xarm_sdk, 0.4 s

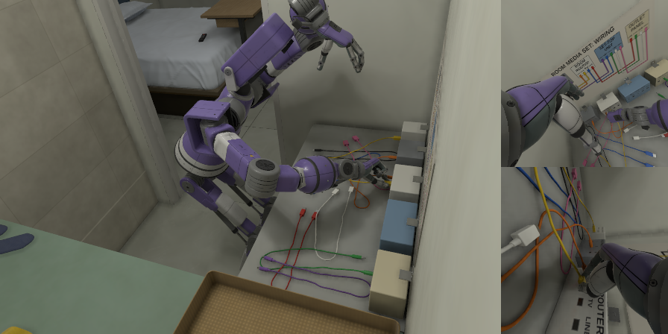R 648 -67 55, 74 6 -67, 1 99 10, 1, tips 13 36 124, 16 59 125, 7 45 62, -11 43 56. L 482 -55 482, 0 0 -100, -100 0 0, 96, tips 15 12 123, 21 -106 124, 4 -106 125, -13 -107 122. Base. Camera 724 -1151 1015, -38 69 -62, 91 38 -15
right.set_servo_cartesian([648.2, -66.6, 55.1, 171.4, 47.3, 172.8])
right.set_gripper_position(8)
right.move_thumb(12.9, 36.2, 124.0)
right.move_index(16.1, 59.2, 124.9)
right.move_middle(6.8, 45.0, 62.5)
right.move_ring(-10.6, 43.3, 55.7)
left.set_servo_cartesian([481.8, -54.6, 481.6, 179.9, 0.0, -90.0])
left.set_gripper_position(850)
left.move_thumb(15.0, 12.0, 123.1)
left.move_index(21.1, -105.7, 124.2)
left.move_middle(4.0, -106.2, 125.3)
left.move_ring(-12.5, -106.9, 121.5)
base.move(0.0, 0.0, 0.0)

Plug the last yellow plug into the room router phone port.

right.set_servo_cartesian([649.1, -66.4, 55.1, 171.5, 47.4, 173.0])
right.set_gripper_position(60)
right.move_thumb(13.0, 31.8, 124.4)
right.move_index(16.1, 63.3, 125.2)
right.move_middle(6.8, 45.0, 63.2)
right.move_ring(-10.5, 43.4, 55.6)
left.set_servo_cartesian([481.7, -54.7, 481.7, 179.9, 0.0, -90.0])
base.move(-0.2, 0.0, 0.0)
